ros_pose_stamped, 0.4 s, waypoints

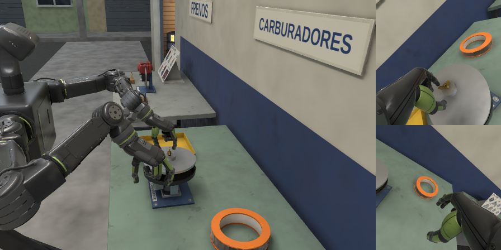R 430 -332 252, 0 -1 -100, 96 -27 0, 72, tips 15 3 124, 24 90 125, 6 90 125, -10 40 66, -21 39 60. L 521 -23 191, 13 -4 -99, -96 26 -13, 25, tips 15 -19 125, 15 -74 125, 6 -43 74, -10 -40 66, -21 -39 60. Base. Camera 357 -1095 747, 21 90 -39, 98 -22 1
right_pose: {position: {x: 0.4304, y: -0.3324, z: 0.2518}, orientation: {x: 0.795, y: 0.606, z: -0.002, w: 0.002}}
right_gripper: {position: 0.0718}
right_thumb: {thumb_x: 0.0150, thumb_y: 0.0033, thumb_z: 0.1245}
right_index: {index_x: 0.0236, index_y: 0.0898, index_z: 0.1252}
right_middle: {middle_x: 0.0060, middle_y: 0.0903, middle_z: 0.1254}
right_ring: {ring_x: -0.0101, ring_y: 0.0404, ring_z: 0.0661}
right_little: {little_x: -0.0215, little_y: 0.0391, little_z: 0.0598}
left_pose: {position: {x: 0.5212, y: -0.0234, z: 0.1909}, orientation: {x: -0.606, y: 0.793, z: -0.053, w: 0.040}}
left_gripper: {position: 0.0247}
left_thumb: {thumb_x: 0.0152, thumb_y: -0.0190, thumb_z: 0.1247}
left_index: {index_x: 0.0152, index_y: -0.0742, index_z: 0.1253}
left_middle: {middle_x: 0.0059, middle_y: -0.0433, middle_z: 0.0739}
left_ring: {ring_x: -0.0102, ring_y: -0.0403, ring_z: 0.0657}
left_little: {little_x: -0.0210, little_y: -0.0391, little_z: 0.0597}
base: {forward: 0.0000, left: 0.0000, turn_left: 0.000}

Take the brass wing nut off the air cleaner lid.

right_pose: {position: {x: 0.4312, y: -0.3340, z: 0.2510}, orientation: {x: 0.796, y: 0.606, z: -0.001, w: 0.002}}
right_thumb: {thumb_x: 0.0153, thumb_y: 0.0021, thumb_z: 0.1254}
right_index: {index_x: 0.0236, index_y: 0.0900, index_z: 0.1252}
right_middle: {middle_x: 0.0060, middle_y: 0.0904, middle_z: 0.1254}
right_ring: {ring_x: -0.0102, ring_y: 0.0400, ring_z: 0.0659}
right_little: {little_x: -0.0214, little_y: 0.0390, little_z: 0.0600}
left_pose: {position: {x: 0.5324, y: -0.0312, z: 0.1938}, orientation: {x: -0.675, y: 0.738, z: -0.004, w: 0.002}}
left_gripper: {position: 0.0108}
left_thumb: {thumb_x: 0.0153, thumb_y: -0.0308, thumb_z: 0.1235}
left_index: {index_x: 0.0159, index_y: -0.0625, index_z: 0.1241}
left_middle: {middle_x: 0.0059, middle_y: -0.0434, middle_z: 0.0739}
left_ring: {ring_x: -0.0103, ring_y: -0.0403, ring_z: 0.0654}
left_little: {little_x: -0.0213, little_y: -0.0392, little_z: 0.0598}
base: {forward: -0.0003, left: 0.0007, turn_left: 0.000}
